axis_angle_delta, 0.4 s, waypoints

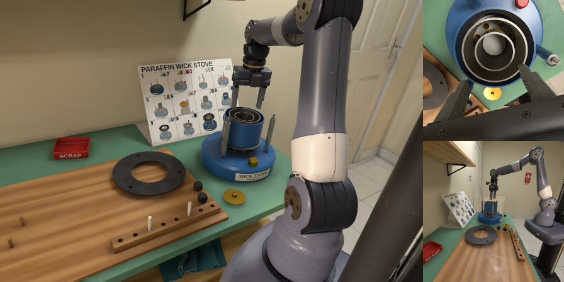R 430 -291 240, 0 0 -100, -62 -79 0, 74. Base. Camera -44 524 650, 51 -69 -51, -77 -64 10

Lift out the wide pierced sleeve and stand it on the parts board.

position: 1.4 -2.0 0.0; rotation: -0.53 -0.28 -0.80 0.9
